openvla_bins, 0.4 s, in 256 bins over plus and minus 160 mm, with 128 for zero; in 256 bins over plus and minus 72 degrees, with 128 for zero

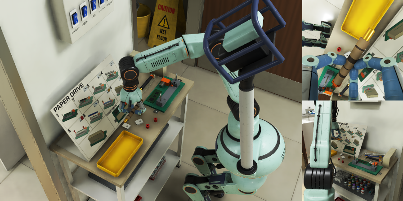R -83 48 1482, 1 68 73, -86 -36 35, 12, tips 0 -22 133, 8 7 130, -7 7 130. Base. Camera 1272, 0 -69 -72

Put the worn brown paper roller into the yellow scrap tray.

90 205 119 128 128 128 1 128 128 128 128 128 128 128 128 128 128 128 128
